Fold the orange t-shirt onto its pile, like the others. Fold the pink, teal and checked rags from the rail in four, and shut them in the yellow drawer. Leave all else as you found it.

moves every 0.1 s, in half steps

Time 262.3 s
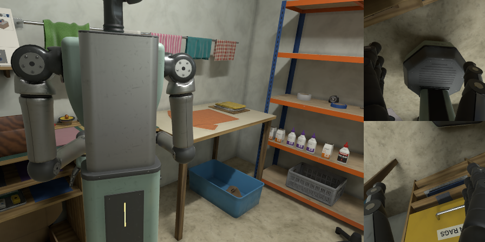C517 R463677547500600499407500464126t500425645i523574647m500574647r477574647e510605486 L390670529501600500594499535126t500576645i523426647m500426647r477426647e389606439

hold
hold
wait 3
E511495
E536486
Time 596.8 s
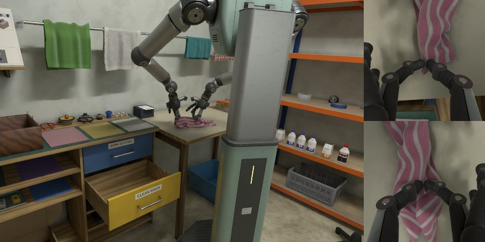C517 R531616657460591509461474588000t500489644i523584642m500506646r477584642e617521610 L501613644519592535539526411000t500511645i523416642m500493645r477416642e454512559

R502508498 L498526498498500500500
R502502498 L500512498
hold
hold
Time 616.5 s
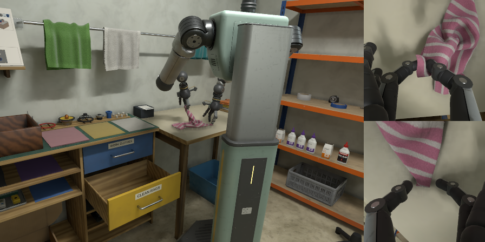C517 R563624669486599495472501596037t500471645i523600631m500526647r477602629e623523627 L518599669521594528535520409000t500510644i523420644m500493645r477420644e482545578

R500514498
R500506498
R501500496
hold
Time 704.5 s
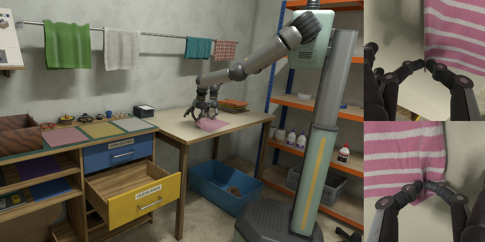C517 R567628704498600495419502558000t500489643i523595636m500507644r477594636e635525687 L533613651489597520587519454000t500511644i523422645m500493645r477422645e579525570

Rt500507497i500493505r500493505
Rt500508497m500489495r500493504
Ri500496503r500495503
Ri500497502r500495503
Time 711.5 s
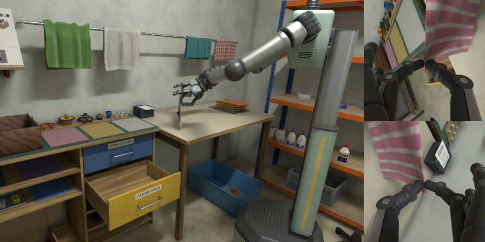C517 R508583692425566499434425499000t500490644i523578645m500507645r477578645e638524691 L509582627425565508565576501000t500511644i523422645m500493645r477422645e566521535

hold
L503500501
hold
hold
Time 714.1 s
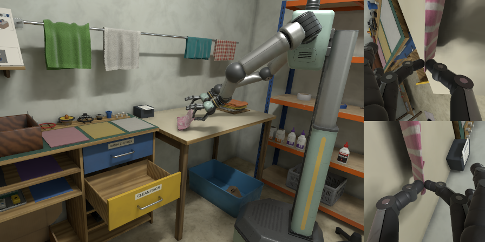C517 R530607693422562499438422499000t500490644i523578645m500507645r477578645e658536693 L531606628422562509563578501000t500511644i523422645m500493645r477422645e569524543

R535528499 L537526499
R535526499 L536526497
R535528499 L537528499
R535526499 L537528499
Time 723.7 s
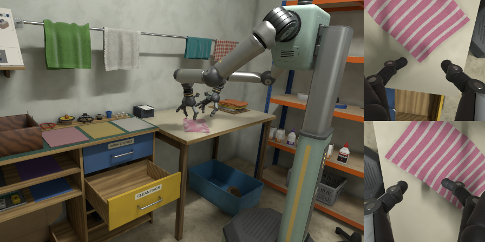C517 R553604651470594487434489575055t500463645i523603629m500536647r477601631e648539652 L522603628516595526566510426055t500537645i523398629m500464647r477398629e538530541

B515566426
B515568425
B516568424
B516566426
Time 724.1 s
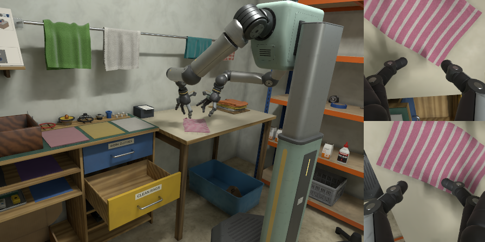C517 R552604654468595494453489587055t500463645i523603629m500536647r477601631e645539634 L516603638522595522548510413055t500537645i523398629m500464647r477398629e514530550

B515565427
B514562431
B512557437
B511552443
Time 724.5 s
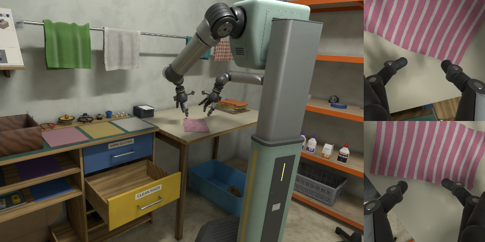C517 R552605657467595500470489595055t500463645i523603629m500536647r477601631e639539618 L514603648525595518531510405055t500537645i523398629m500464647r477398629e493530564

B509546449
B508539457
B506532465
B505524473
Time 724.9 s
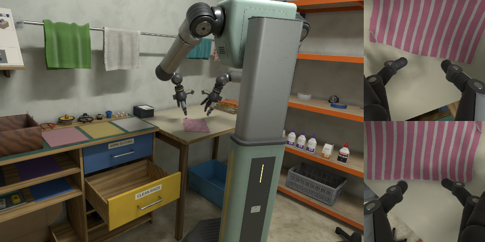C517 R552605660468595505484489598055t500463645i523603629m500536647r477601631e634539609 L514603656528595514516510402055t500537645i523398629m500464647r477398629e481530575

B503515483
B501507492
hold
hold
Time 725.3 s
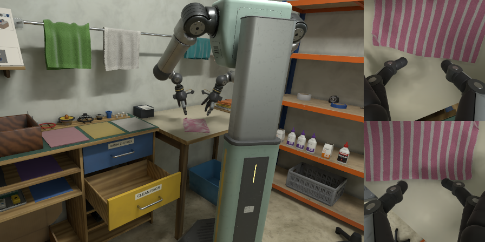C517 R553605660468595506488489599055t500463645i523603629m500536647r477601631e632539606 L514603659528595513512510401055t500537645i523398629m500464647r477398629e479530577

hold
hold
hold
hold
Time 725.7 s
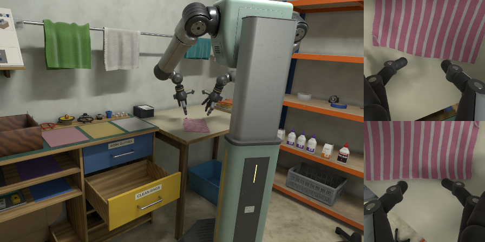C517 R553605660468595506488489599055t500463645i523603629m500536647r477601631e632539607 L514603659528595513512510401055t500537645i523398629m500464647r477398629e479530577

hold
hold
R500510498498504500500 L501510502498502500500
R496524499496506499500 L503526507496506501500
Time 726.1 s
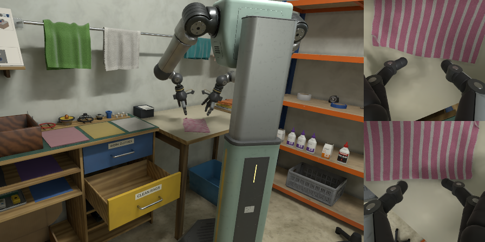C517 R553605660468595506489489599055t500463645i523603629m500536647r477601631e632539606 L514603659528595513512510401055t500537645i523398629m500464647r477398629e479530578

R492536500494508501500 L504538509494510501500
R492544500492512500500 L506542512494512501500
R494548499492512498500 L504546509494512501500
R497546497492510498500 L505544505494512501500
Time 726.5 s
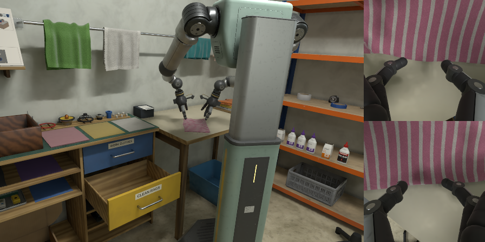C517 R551615661469595503497496600055t500463645i523603629m500536647r477601631e628540606 L515614662529596504503504400055t500537645i523398629m500464647r477398629e486525587

R497540497494506501500 L504540501494506501500
R497538497494504501500 L502534500496502501500
R500532500 L498526500498500501500
R500522500498500501500 L499518496498500501500
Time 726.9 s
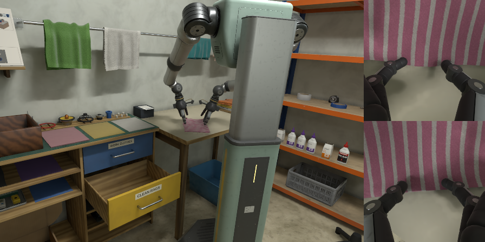C517 R551624661470595500500500600055t500463645i523603629m500536647r477601631e624539607 L515622663529596500500500400055t500537645i523398629m500464647r477398629e496518596

L504510491
R501500496
hold
hold
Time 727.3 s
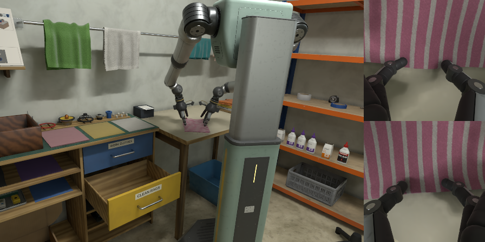C517 R551625661469595499500501600055t500463645i523603629m500536647r477601631e624539607 L516624663529596499500499400055t500537645i523398629m500464647r477398629e500515599

R500498498
hold
R500500498
R499502498 L502498492
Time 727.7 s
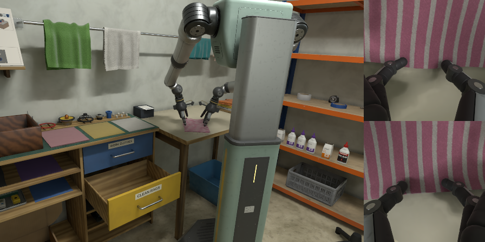C517 R551626661469595499500501600055t500463645i523603629m500536647r477601631e624539607 L515624663529596499500499400055t500537645i523398629m500464647r477398629e500515599

R499504498 L504502493
R499504498 L504502493
R499504498 L504502493
R499504498 L504502493
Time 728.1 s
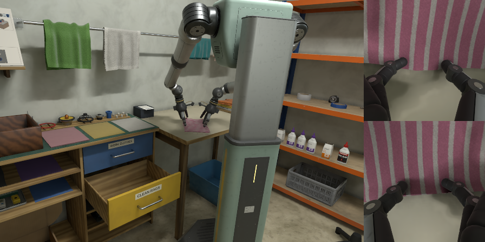C517 R550627661469595499500501600055t500463645i523603629m500536647r477601631e623538607 L516625663529596499500499400055t500537645i523398629m500465646r477398629e501515599

R500504498 L504502493
R499504498 L504502491
R499506498
hold
Rm500501500 Lm500498501
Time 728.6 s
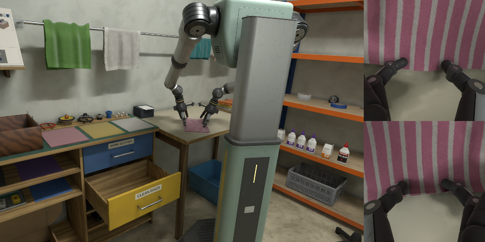C517 R550627661469595500500500600054t500463645i523603629m500535646r477601631e622538607 L516625663529596500500500400055t500537645i523398629m500465646r477398629e501516599

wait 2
Rt500503499m500497500r500502498 Lt500497499m500503500
Rt500508499i500498502m500489499r500499500 Lt500492499i500504503m500511499r500503503
Rt500513498i500494505m500482497r500496503 Lt500487498i500506505m500518497r500506505
Rt500513498i500492506m500481497r500494505 Lt500488498i500506505m500518497
R501504496i500493505m500489498r500495504 Lt500491499i500506505m500510499r500506505
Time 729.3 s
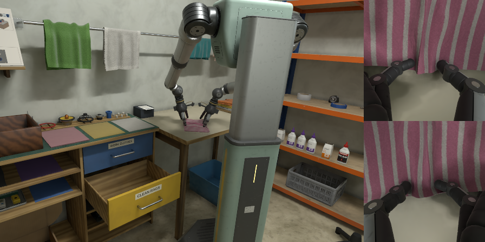C517 R550628661469595499500501600032t500471644i523597634m500521644r477594636e622538607 L516626663529596499500499400031t500528643i523402633m500480644r477403634e501516599

Rt500507499i500494505m500497500r500496503 Li500506505r500506505
Rt500505500i500493504m500501501 L501500494i500507505m500499502r500507505
Rt500502501i500493504m500503502r500499500 Lt500498501i500507504r500503502
Ri500498501m500503502r500502498 L501502494t500499501i500504502m500497502r500499499
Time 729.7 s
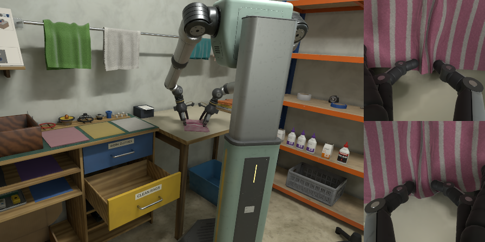C517 R550628660469595499500501600025t500475643i523589639m500518644r477591639e622538607 L516626662529596499500499400023t500524643i523410639m500483644r477409639e501516599

R500504500i500501500r500504497 Li500501500r500498499
R500506500i500503498r500507495 Li500496498r500498499
Ri500504497m500503501r500508494 Lt500500501i500494496r500498498
Rt500500501i500504497r500507495 L503502495t500501501i500494497m500496502r500497498
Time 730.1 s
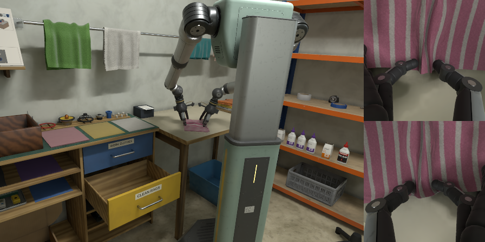C517 R550628661469595499500501600026t500475644i523590639m500519645r477593637e621538608 L516626662529596499500499400023t500523644i523409638m500483645r477406637e501516599

R500504498t500496501i500507495m500507502 Lt500505501i500494495m500492502r500496497
Rt500493501i500509494m500511502r500504496 Lt500509501i500492494m500487502
Rt500492501i500508493m500512502r500505495 Lt500510501i500493494m500486502
Rt500491501m500512502 L500502492t500510501m500486502r500496496
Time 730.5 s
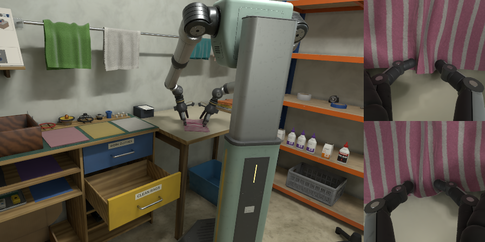C517 R550628661469595499500501600034t500472644i523600631m500524645r477599632e622538607 L516626663529596499500499400033t500528644i523399631m500477645r477403634e501516599

Rt500492501m500512502 Lt500509501m500486502r500496496
Rt500493500m500512501 Lt500507501i500497497m500487502
Rt500494500i500501500m500511501 Lt500506500m500488502r500498498
R502506499i500500501m500510501 Li500496496m500489502
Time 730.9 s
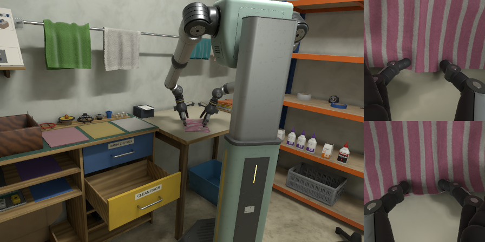C517 R550628661469595500500500600048t500465645i523603629m500531646r477602629e622538607 L516626663529596499500500400048t500535645i523401632m500470646r477404635e501516599

Ri500500501m500509502 Lt500503500m500490502r500497497
Rt500503500m500501501 L500502492t500496500i500497497m500499501r500493494
Rm500497501r500500501 Lt500495499i500497498m500505500r500493494
Rt500508499i500498502m500489499r500498502 Lt500490498i500501500m500513498r500497497
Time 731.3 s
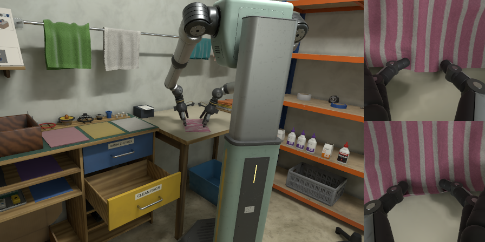C517 R550628661469595500500500600049t500465645i523601630m500531646r477603629e622538607 L516626663529596500500500400049t500535645i523401632m500469646r477402633e501516599

Rt500513497i500495504m500481496r500494505 Lt500486497i500504503m500520495r500503502
Rt500514497i500493506m500481495r500494505 L500500490t500487498i500506505m500519496r500505504
Rt500514497i500493506m500485496r500494505 Lt500488498i500506505m500514497r500504503
R502504499t500512498i500494505m500491498r500494505 L501500494i500507505m500507499r500503502
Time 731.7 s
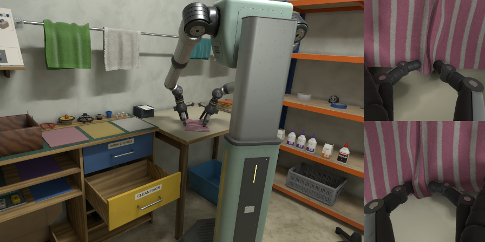C517 R550628661469595499500501600019t500475642i523595636m500512642r477597634e622538607 L516626662529596499500499400016t500522643i523405636m500489641r477408638e501516599

Rt500508500i500494504m500497501r500493505 L503500495t500495500i500506504m500501501
Rt500504501m500501502r500493504 L503500495t500498501i500506504m500498503
R502504499t500501502m500504503r500493504 Lt500500502i500505503m500496503
Ri500498501r500493504 L502502492i500502501m500496503r500497498
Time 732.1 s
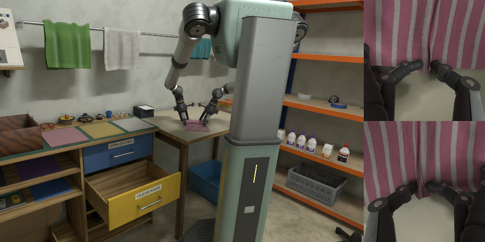C517 R550628661469595499500501600013t500481643i523589640m500511643r477589639e622538607 L516626662529596499500499400011t500519643i523412641m500490643r477412640e501516599

R500506498i500499500m500504502r500495503 Li500498499r500495496
Rt500500501i500501499r500498501 Lt500502501i500496497m500495502r500494496
Rt500497501i500507495m500506502r500504497 Lt500504502i500492494m500492503r500492494
R500506498t500495501i500513491m500509502r500505497 Lt500507502i500491493m500488503
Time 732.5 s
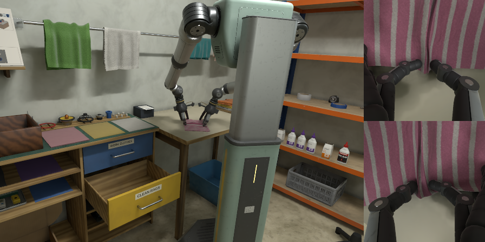C517 R550628661469595499500501600016t500480643i523590639m500514645r477588639e622538607 L516626662529596499500499400012t500518643i523410639m500489644r477408638e501516599

Rt500494502i500512491m500510502r500510493 L501502494t500508502i500488491m500487503r500490492
Rt500493502i500508493m500510502r500512491 Lt500508502i500491493m500487503
R503504497t500493502m500510502r500509493 Lt500508501m500487503r500496496
Rt500493502i500504496m500509502r500506495 Lm500488503r500497497
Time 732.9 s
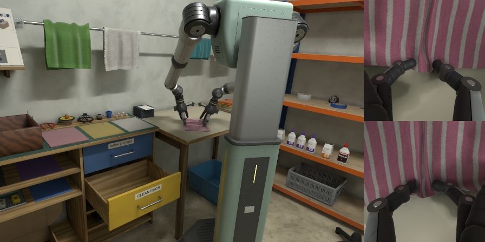C517 R550628661469595499500501600027t500477644i523599633m500521645r477601630e622538608 L516626663529596499500499400027t500523644i523397629m500478646r477400632e501516599

R501506496t500493502i500502498m500509502 Lt500508501m500490502
Rt500500501i500504497m500500501r500501499 Lt500500501m500500501r500497497
Rt500506499i500501499m500490498r500497503 L500502492t500493499i500502502m500510498r500499499
Rt500511497i500499501m500483495r500494505 Lt500487497i500506505m500517495r500502502
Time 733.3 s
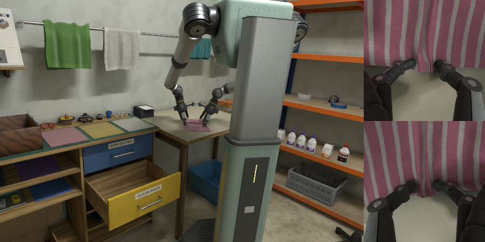C517 R550628661469595499500501600027t500477645i523599633m500521646r477602629e622538608 L516626662529596499500499400029t500525644i523398629m500479646r477401633e501516599

R503506497t500513496i500495504m500482494r500494505 Lt500487496i500508506m500518494r500505504
R502504499t500512496i500494505m500487495r500494505 Lt500488497i500507506m500513496r500506504
Rt500508498i500494505m500495499r500494505 L503500497t500493499i500506505m500506499r500506504
R502502499t500503501i500495504m500501502r500493505 L503500495t500498501i500507505m500499502r500506504
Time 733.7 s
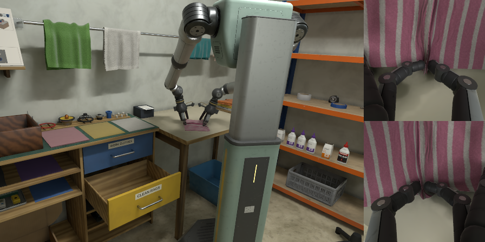C517 R550628661469595499500501600002t500487642i523592638m500507641r477594636e622538607 L516626662529596499500499400002t500513642i523406637m500494642r477409638e501516599

Rt500500502m500503503r500493505 Li500505504m500498502r500507504
R500504498i500499500m500504503 L501502494t500501501i500502501m500496502
R500506498t500499501i500502498 Lm500496502r500503502
Rt500499501i500505496m500503501r500501499 Lt500502502i500498498m500496502r500501500
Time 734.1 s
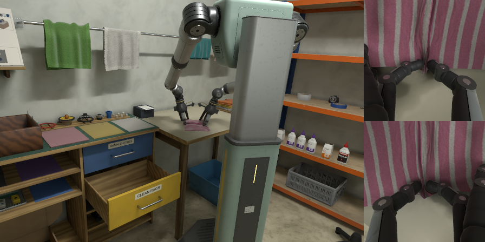C517 R550628661469595499500501600005t500487643i523587641m500510644r477590639e622538607 L516626662529596499500499400004t500513642i523410639m500491643r477412640e501516599

Ri500508494m500503501r500503497 L502504492m500496502r500498498
Rt500498502i500510493r500504497 Lt500503502i500498498m500496502r500497498
Rt500496502i500508494m500504502r500507495 L501502494t500505502i500494496m500494502r500493495
R502504499t500494502i500511491m500506502r500509493 Lt500507502i500490493m500492502r500488492
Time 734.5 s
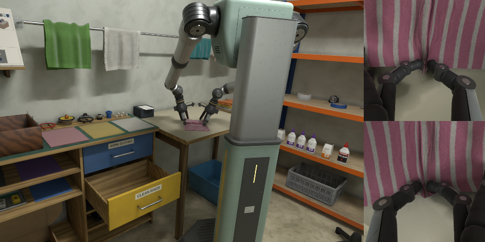C517 R550628661469595499500501600007t500487643i523595636m500512645r477596635e621538608 L516626662529596499500499400006t500513643i523405636m500489644r477408637e501516599

Rt500494502m500507502r500508493 Li500490492r500488491
R501506496t500493502i500506494m500507502r500506495 Lt500507503m500492503
Rt500493502i500503497m500507502 Lt500508503m500492503
Rt500496502m500504502 Lt500503501i500499499m500498501r500499499
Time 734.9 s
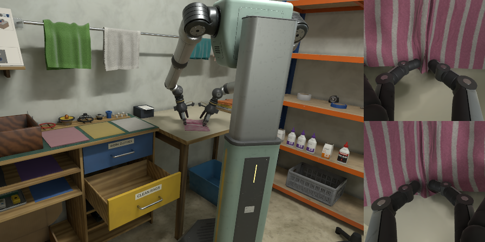C517 R550628661469595499500501600013t500484644i523602629m500515645r477603629e622538608 L516626663529596499500499400012t500516644i523398629m500486645r477398630e501516599

Rt500498501m500502501 Lt500496499i500503503m500507498r500501501
Rt500503499i500498502m500494498r500498502 Lt500492497i500506505m500514495r500504504
Rt500508497i500495504m500487495r500495505 L500502492t500491497i500506505m500515494r500507506
R503504497t500510497i500494505m500484494r500493506 Lt500493498i500506505m500508497r500508506
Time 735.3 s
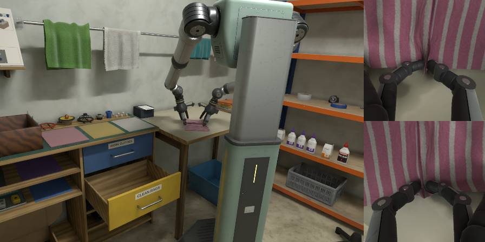C517 R550628661469595499500501600006t500486643i523600631m500510644r477601631e622538607 L516626662529596499500499400001t500512642i523402633m500493643r477402633e501516599

R502504499i500494505r500493506 Lt500497500i500506505m500503499r500507505
Rt500508498i500494505m500489496r500494505 L501502494t500493498i500507505m500508497r500505504
Rt500509497i500493505r500493505 Li500506504m500509496r500506504
R500506498i500493504m500488495r500494504 Lt500492498m500511496r500506504
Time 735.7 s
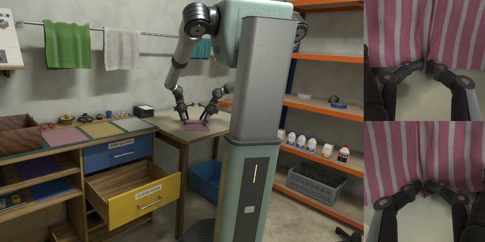C517 R550628661469595499500501600002t500488643i523592638m500508644r477592638e622538607 L516626662529596499500499400001t500511642i523410639m500493643r477411640e501516599

Ri500493504 Lt500492497i500505503m500511495r500503502
Rt500509497i500493504r500496503 Li500505503m500512495r500503502
R502504499i500493504r500495503 Lt500491497i500505503
Ri500493504r500496503 Lr500502501
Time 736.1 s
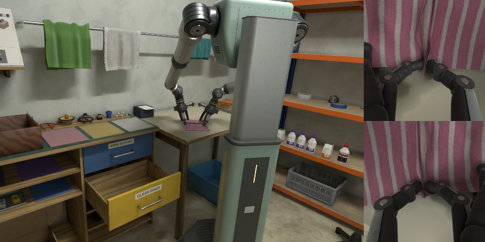C517 R550628661469595499500501600002t500488643i523584642m500508644r477589640e622538607 L516626662529596499500499400001t500511643i523415642m500493644r477412640e501516599

R500506498i500494503r500498501 Li500503501r500501501
Ri500495502m500487494r500498501
Rr500499500 L499502494i500502501r500502501
Rt500509497r500497502 Li500504502r500501500
Rr500495503
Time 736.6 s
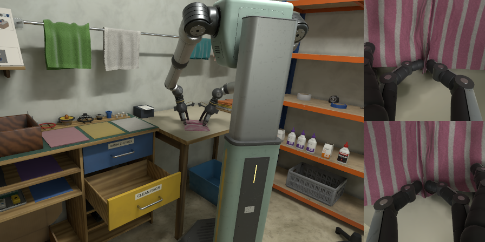C517 R550628661469595499500501600002t500488643i523577645m500508644r477589640e622538607 L516626662529596499500499400001t500511643i523419644m500492644r477412641e501516599

R502504499 Li500502501m500513494r500503502
Rr500497502 Li500501500r500506503
Rr500497502 Li500501500r500505503
Rt500510496 Lr500504502
Rr500498501 Lr500505502
hold
Lr500505503
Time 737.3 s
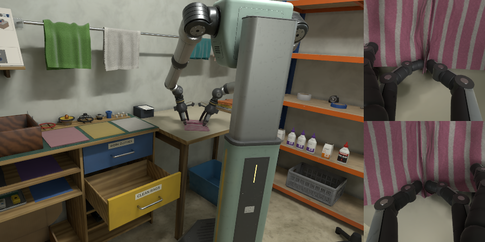C517 R550628661469595500500500600002t500488643i523577645m500508644r477588641e622538607 L516626662529596499500499400001t500511643i523422645m500492644r477415641e501516599

R500502498r500497502 L501500494500500500500r500507504
R502496499500502500500r500496502 L501494494502502500500
R502488499502504500500m500486494 L493482503506502499500r500505502
R501478496504504501500 L496474501506502499500e478506491
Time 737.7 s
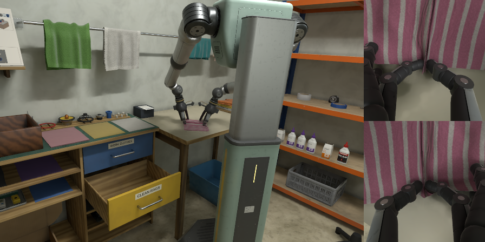C517 R550626661469595501502500600002t500489643i523577645m500509645r477584642e623539606 L515624664529596502499503400001t500511643i523422645m500492644r477420644e500517598

R503474497t500508497m500488495r500497502 L504474484500502498500t500493497m500511495r500502501e472506489
R503472497504502501500t500504499m500494498r500496502 L507474479499502498500t500492497m500513495r500502501e466508486
R500472498t500503499i500501500m500496498r500498501 L504474484t500495498i500501500m500507497
R500474498502500500500i500502500m500495498 L501472494502502499500t500498499m500504499
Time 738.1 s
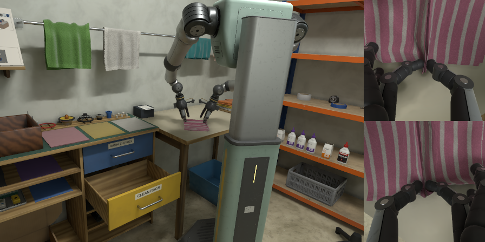C517 R550621661468595503503497600003t500488644i523578645m500509645r477581644e626540605 L516619662529596502497503400001t500511643i523423645m500492644r477422645e491520594

R502474500502500500500 L503474497t500497499i500499500r500499500
R502476499i500501499 L503472497500500498500i500498499r500498499
R502476499502500500500 L503472497500500498500i500498499
R500476498 L501476496502500499500
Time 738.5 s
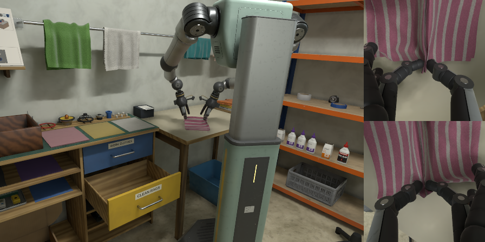C517 R550616661468595505503496600003t500488644i523579644m500509645r477581644e627541605 L516615662530595502497503400002t500511644i523421645m500492645r477421645e486520591

R500480498 L501480496i500498500
R500484498502502500500i500501500 L500484498502500499500i500499500
R500490498 L502490499
R502494499500500500500 L501494496
